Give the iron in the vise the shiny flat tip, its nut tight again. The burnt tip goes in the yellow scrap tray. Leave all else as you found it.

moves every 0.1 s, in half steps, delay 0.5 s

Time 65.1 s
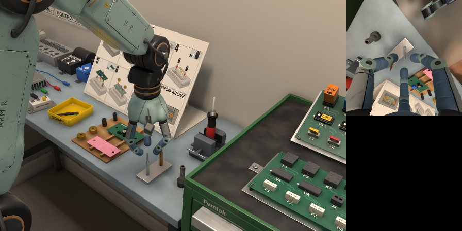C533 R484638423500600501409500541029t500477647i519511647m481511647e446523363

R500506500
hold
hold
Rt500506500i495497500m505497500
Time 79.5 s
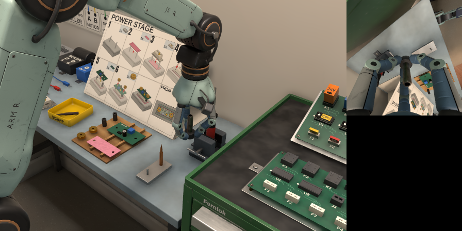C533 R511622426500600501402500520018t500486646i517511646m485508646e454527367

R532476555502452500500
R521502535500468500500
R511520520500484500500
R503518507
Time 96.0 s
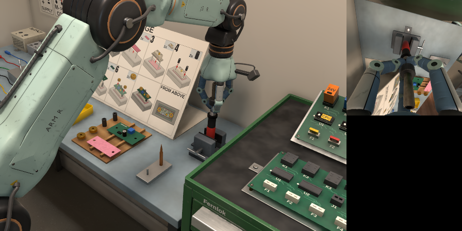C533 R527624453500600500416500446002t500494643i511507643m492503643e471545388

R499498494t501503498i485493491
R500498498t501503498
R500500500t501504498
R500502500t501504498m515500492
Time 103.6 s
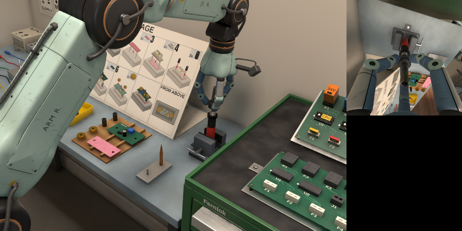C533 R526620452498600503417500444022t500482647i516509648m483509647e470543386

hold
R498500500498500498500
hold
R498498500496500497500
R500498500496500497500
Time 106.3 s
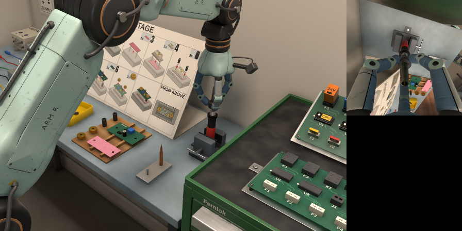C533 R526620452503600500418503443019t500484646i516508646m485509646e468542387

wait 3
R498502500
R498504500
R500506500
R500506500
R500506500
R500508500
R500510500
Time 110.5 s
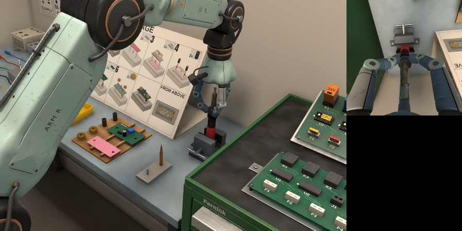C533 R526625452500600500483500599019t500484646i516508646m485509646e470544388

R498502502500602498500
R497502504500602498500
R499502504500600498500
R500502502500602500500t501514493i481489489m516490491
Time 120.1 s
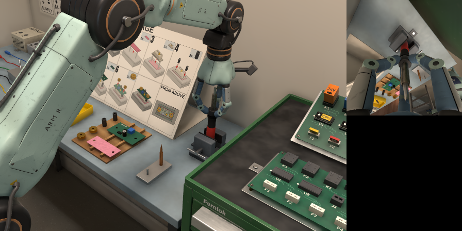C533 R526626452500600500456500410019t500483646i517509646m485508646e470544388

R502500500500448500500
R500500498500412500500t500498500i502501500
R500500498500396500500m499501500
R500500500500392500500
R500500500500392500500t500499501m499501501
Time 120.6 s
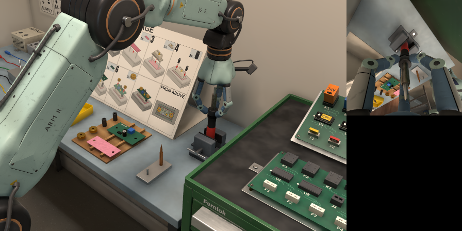C533 R526626452500600500461500408024t500481646i518510647m483509646e470544388

R500500500500394502500t500498501i500501500m499501501
R500500500500392502500m499501501
R500502500502394502500t500499500
R500500500502394500500
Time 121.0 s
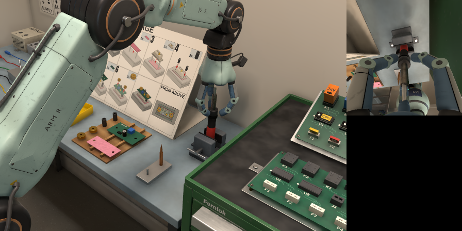C533 R526626452501600500525500403030t500478646i521511646m481510645e470544388

R500500500500394500500
R500500500500394500500
R500500500500394500500
R500500500500394500500
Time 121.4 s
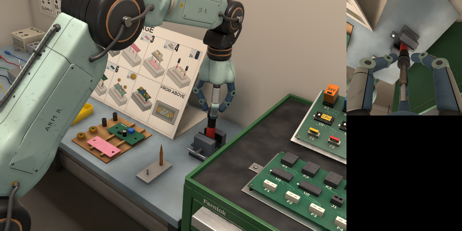C533 R526626452500600500588500452032t500476647i521512646m479511647e470544388

R500500500500392502500
R500500500500394502500
R500500500500394500500
R500500500500392500500
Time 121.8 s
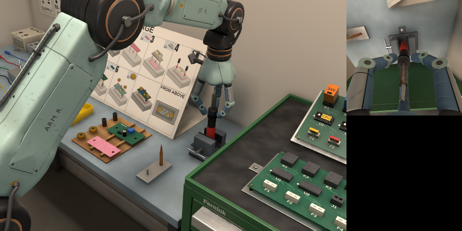C533 R526626452500600501595500530032t500476647i521512646m479512647e470544388

R500500500500394500500
R500500500500394500500
R500500500500392500500
R500500500500394502500
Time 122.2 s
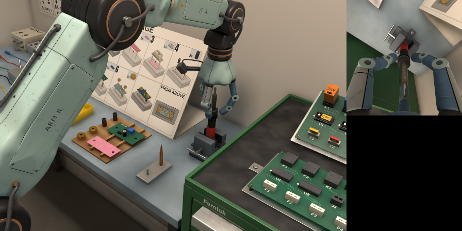C533 R526626452500600500543500590032t500476647i521512646m479512647e470544388

R500500500500394502500
R500500500500392500500
R500500500500392500500
R500500500500394500500
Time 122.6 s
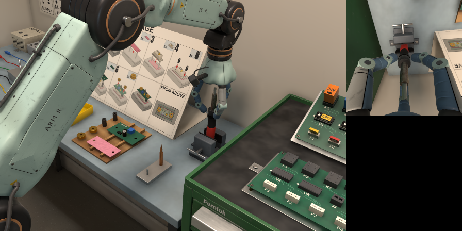C533 R526626452500600500464500593032t500476647i521512646m479512647e470544388

R500500500500394500500
R500500500500394500500
R500500500500402500500
R500500500500438500500
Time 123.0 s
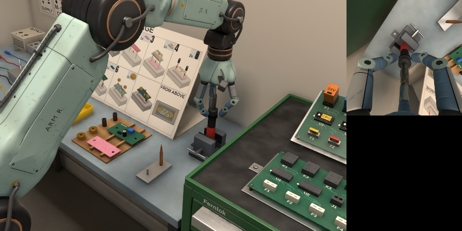C533 R526626452500600500407500538032t500476647i521512646m479512647e470544388

R500500500500478500500
hold
hold
Rt500505500i496498500m505498500
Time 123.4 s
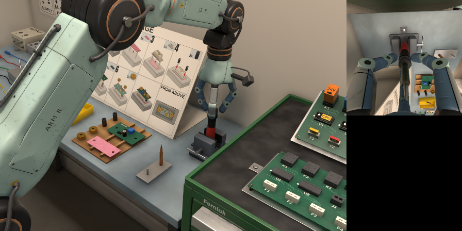C533 R526626452500600499409500460032t500476647i521512646m479512647e470544388

R500500500500502500500
R500500500500504500500t500505500i496498500m505497500
Rt500505500i496497500m501499500
R500500500500502500500t500505500i500499500
R500500500500510500500t500501500i498499500m503498499
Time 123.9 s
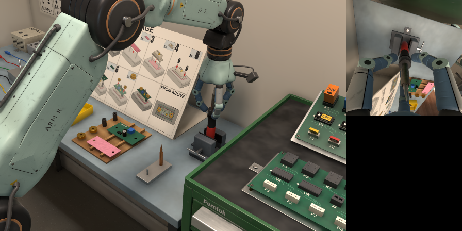C533 R526626452501600499418500443032t500476647i521512646m479512647e470544388

R500500500500548500500t500506497i491495496m510494495
R500500500500586500500t500511494i484491491m517490491
R500500500500604500500t500515492i480489488m520488488
R500500500500608500500
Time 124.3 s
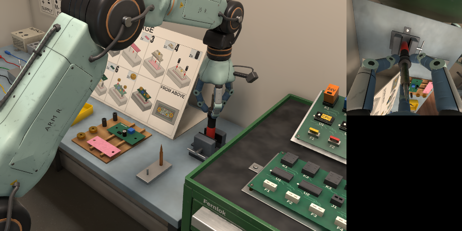C533 R526626452500600499417500445023t500482647i518510647m483510647e470544388

R500500500500608500500i480491489m518489490
R498498500500608498500
R498498500500608498500
R498500500500608500500
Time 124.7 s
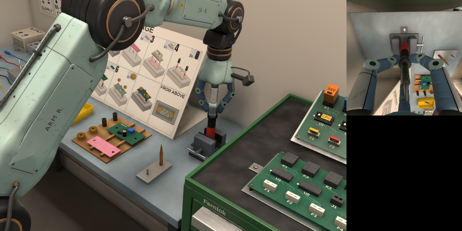C533 R526626452500600499403500476020t500483647i517509647m485509646e470544388

R500500502500606500500
R500498502500608500500
R498498502500608500500
R498500502500608500500
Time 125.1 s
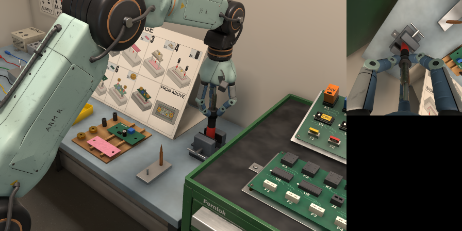C533 R526626452500600500417500555019t500484646i517508646m485509646e470544388

R500500502500608500500
R499498504500608500500
R499500504500608498500
R499500504500608498500
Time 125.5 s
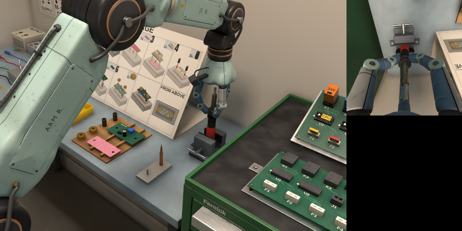C533 R526626452500600500483500599019t500483646i517508646m485508646e470544388

R499498504500608500500
R501500504500606500500
R502500502500606498500
R502498502500608498500m519492489
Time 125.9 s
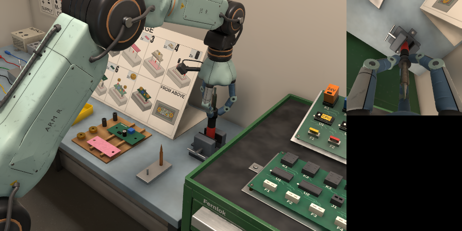C533 R526626452499600500561500579019t500483646i516508646m485508646e470544388

R501500504500608498500
R502500502500608498500
R502498502500608498500
R504498503500608498500
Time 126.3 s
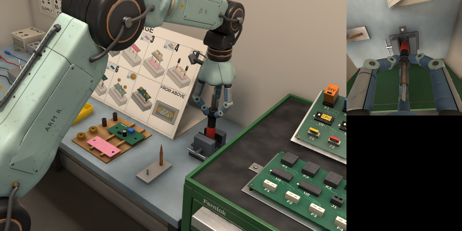C533 R526626452499600500600501510019t500483646i516508646m484507647e470544388

R504500503500606498500
R502500500500608498500
R502498500500610498500
R502498500500600498500
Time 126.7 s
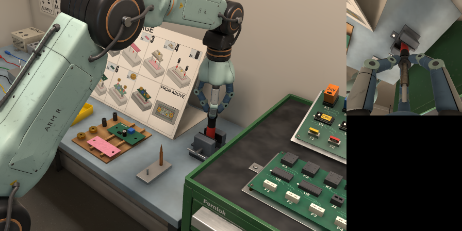C533 R526626452500600500575500434019t500483646i516509646m485508646e470544388

R502498500500562500500
R502498500500522500500
hold
hold
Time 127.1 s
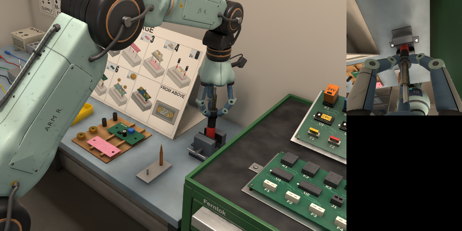C533 R526626452500600500503500400019t500484646i516509646m485508646e470544388

R502498498500496500500t500511495i485493492m514493493
R502498498500494500500t500504498i495498498m505497498
R502500500500492500500t500499500i501500500m499501500
R500500500500482500500t500497500i503501500m498502500
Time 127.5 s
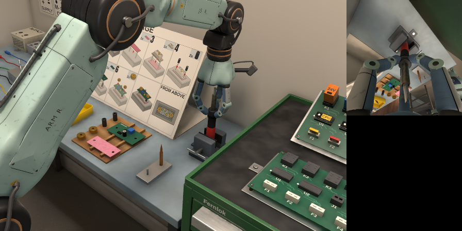C533 R526626452500600500456500410019t500484646i516509646m485509646e470544388

R500500498500446500500t500495500i504502500m497502500
R500500498500412500500t500493500i505502500m496503500
R500500500500396500500t500495500i503502500m497502499
R500500502500394500500i501501500
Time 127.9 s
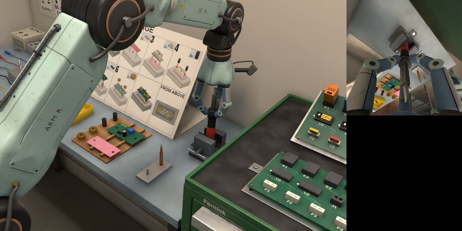C533 R526626452500600500458500409020t500484646i516509646m484509647e470544388

R500500500502394502500
R500500500502394502500
R500500500500392500500
R500500500500394500500
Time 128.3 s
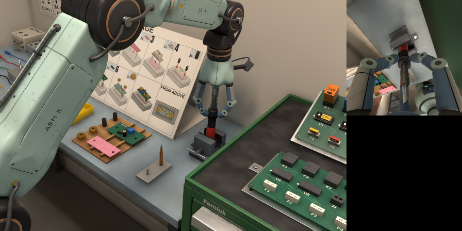C533 R526626452500600500495500400030t500478646i520511647m480511647e470544388

R500500500500394500500
R502500500500394500500
R500500500500394502500
R500500500500394502500
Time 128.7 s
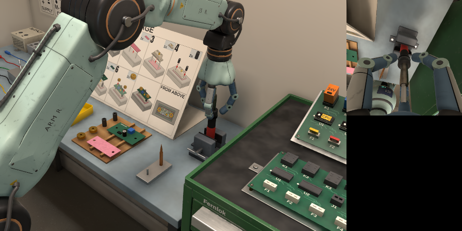C533 R526626452500600500569500427034t500476646i522512647m479512646e470544388

R500500500500394500500
R500500500500402500500
R500500500500440500500
R500500500500478500500
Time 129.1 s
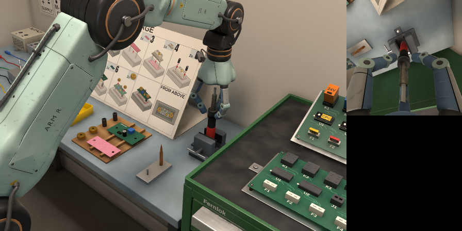C533 R526626452500600500600500500034t500476646i522512647m479512646e470544388

hold
hold
R500500500500502500500t500504500i496497500m503498500
hold
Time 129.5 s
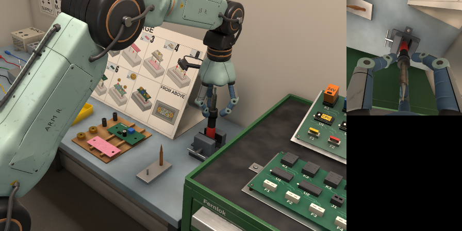C533 R526626452500600500571500571034t500476646i522512647m479512646e470544388

R500500500500502500500t500504501i495497500m503498501
R500500500500504500500t500504501i495498500m503498501
Rt500499500i495498500m504498500
R500500500500502500500i498499500m505497500
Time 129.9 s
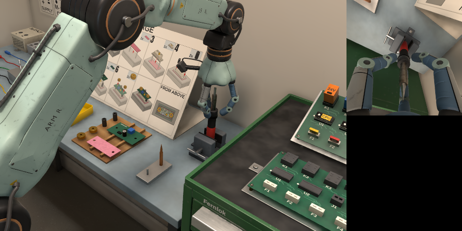C533 R526626452500600500563500577034t500476646i522512647m479512646e470544388

R502500500500502500500i500500499m505497499
R500500500500508500500t500510497i490495495m509495495
R500502500500540500500t500516494i483491491m515491491
R500500500500574500500
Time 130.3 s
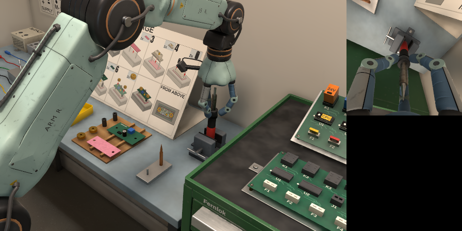C533 R526626452500600500565500576025t500480647i517509647m482510647e470544388

R500500500500590500500t500514494i481491490m517490490
R500500500500594500500t500515493i480490489m518489489
R500500500500592500500t500516492i478489487m520487487
R500500500500592500500t500518491i476488485m522486485
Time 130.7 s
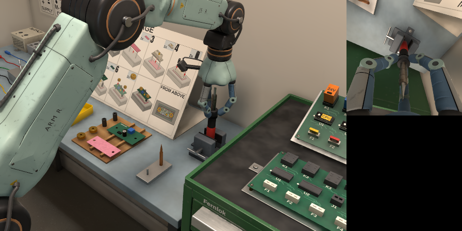C533 R526626452500600500567500574022t500479647i516509647m485509647e470544388

R500500500500594498500t500519490i475488484m523485484
R500500500500590498500
R500500502500572500500
R500500502500552500500
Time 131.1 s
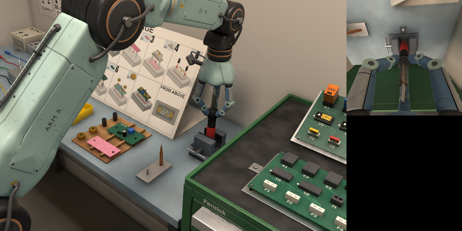C533 R526626452500600500598500520019t500482646i515508646m485509646e470544388

R500498502500544500500t500516492i477490486m520487487
R500498502500542500500t500518491i475489484m522486485
R500500502500542500500m523485484
R500500500500542500500
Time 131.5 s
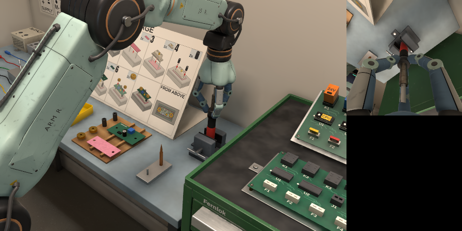C533 R526626452500600500588500453019t500482646i515508646m485509646e470544388

R500498500500542500500m522484485
R500498502500542498500i474490484m522483484
R500500502500542498500i473492484
R500500500500542500500i472493484m520481485
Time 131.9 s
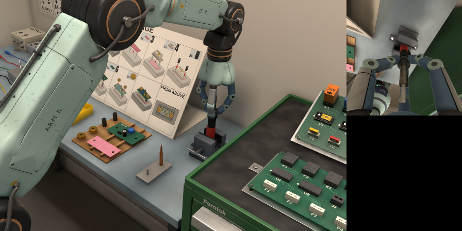C533 R526626452500600500565500424019t500482646i514508646m485510646e470544388

R500498500500544500500
R500498500500542500500i471495484m520479484
R498500502500530500500
R498500502500520500500i471496484m518477484
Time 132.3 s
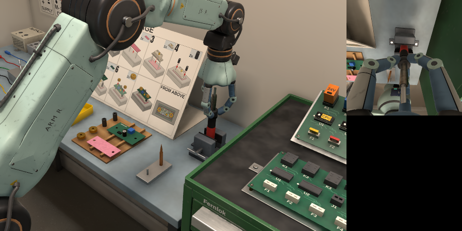C533 R526626452500600500538500407018t500483646i515506646m487512646e470544388

R500498500500516500500
R500498500500514500500i470496484m516475485
R500498502500514500500m516475484
R500498502500516500500
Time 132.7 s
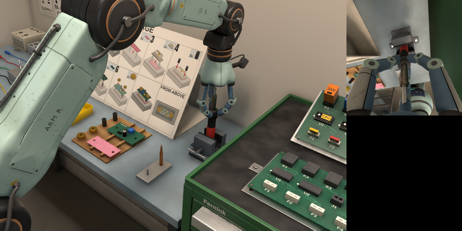C533 R526626452500600500507500400019t500483646i516506646m488514646e470544388

R500498502500516500500i474491484m515475485
R500500500500500500500
hold
Ri475491485m515474484
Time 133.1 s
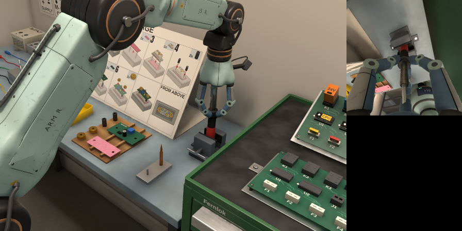C533 R526626452500600500494500400018t500483646i513510646m488514646e470544388

hold
hold
Ri478490486m515476485
Rt500509496i488496494m509490494
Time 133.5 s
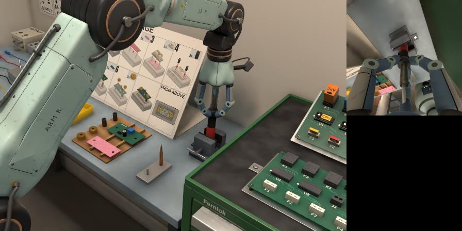C533 R526626452500600500488500401018t500483646i512511646m488513646e470544388

R500498502500500500500t500499500i500501500m499500500
Rt500498500i502501500m498501500
R500496500500498500500t500496500i503502500m496501500
R500476500t500488500i511506500m489503500
R500450500t500477500i522511499m476508499
R500422500i520509500m479507500
R498402498
R486404486m495501500
